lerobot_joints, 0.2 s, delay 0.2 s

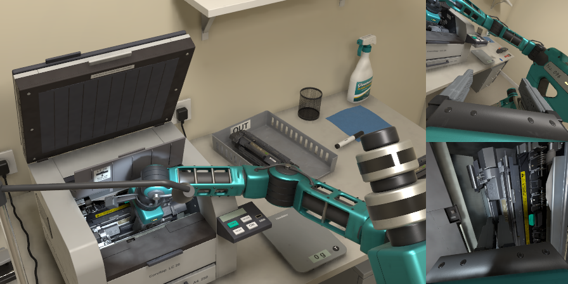R joints 86 31 -76 57 -121 83 -21, 670 -307 165, 37 -23 -90, 64 -64 43, 11. L joints 42 33 -18 106 -57 87 -27, 380 82 298, -28 -94 -21, -93 21 31, 94. Torso joints 124. Camera 216 624 1146, 22 -78 -58, -96 -27 0
{"right_j1.pos": 85.9, "right_j2.pos": 31.1, "right_j3.pos": -76.5, "right_j4.pos": 57.3, "right_j5.pos": -120.7, "right_j6.pos": 83.1, "right_j7.pos": -21.4, "right_grip.pos": 11, "left_j1.pos": 42.3, "left_j2.pos": 32.5, "left_j3.pos": -17.6, "left_j4.pos": 106.1, "left_j5.pos": -57.2, "left_j6.pos": 87.0, "left_j7.pos": -27.1, "left_grip.pos": 100, "t1.pos": 123.7}

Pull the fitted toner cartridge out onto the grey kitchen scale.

{"right_j1.pos": 85.1, "right_j2.pos": 34.8, "right_j3.pos": -81.2, "right_j4.pos": 71.5, "right_j5.pos": -132.5, "right_j6.pos": 82.0, "right_j7.pos": -9.8, "right_grip.pos": 0, "left_j1.pos": 42.2, "left_j2.pos": 32.6, "left_j3.pos": -17.5, "left_j4.pos": 106.2, "left_j5.pos": -57.2, "left_j6.pos": 86.9, "left_j7.pos": -27.1, "left_grip.pos": 100, "t1.pos": 124.0}
